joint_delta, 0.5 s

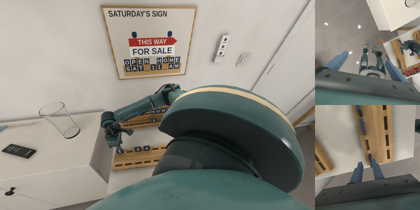R joints 57 49 -82 100 -115 78 13, 423 -233 87, -1 -1 -100, -63 77 -1, 27. L joints 145 37 -113 98 -46 97 -124, 384 164 541, 0 0 -100, 0 -100 0, 110. Torso joints 472. Base. Head -58 40. Camera 75 -72 650, 41 -65 -64, -85 -53 0

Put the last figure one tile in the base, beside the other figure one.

R501480500494496505512500 B500500500 E501500
